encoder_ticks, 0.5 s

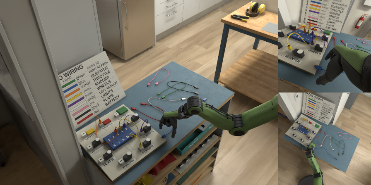R joints 32 14 100 -97 56, 620 -262 924, 22 29 -93, 61 -78 -10, 48, tips 15 4 126, 15 90 126, 6 44 74, -10 40 66. Torso joints 667. Base. Camera 764 593 1941, -1 -75 -66, -100 5 -4
2410,2204,3183,941,2687,48,15,4,126,15,90,126,6,44,74,-10,40,66,667,0,0,2048

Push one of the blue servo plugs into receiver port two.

2253,2235,3290,1206,2808,25,15,19,125,15,69,126,6,44,74,-10,40,65,667,0,0,2048
